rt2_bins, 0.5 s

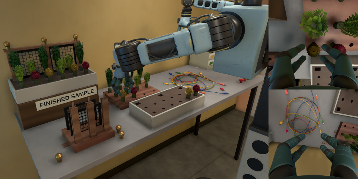R 483 -289 302, 0 0 -100, 0 100 0, 39, tips 19 -28 131, 19 27 131, -19 27 131, -19 -27 131. L 534 194 95, -1 0 -100, -18 -98 0, 41, tips 18 29 131, 19 -28 131, -19 -28 131, -19 28 131. Base. Camera -190 871 552, 63 -66 -41, -73 -69 0

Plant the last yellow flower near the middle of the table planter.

0 128 128 128 128 128 128 165 128 128 128 128 128 128 128 128 128 128 128 128 128 128 123 128 128 128 160 128 128 128 128 128 128 128 128 128 128 128 128 128 128 128
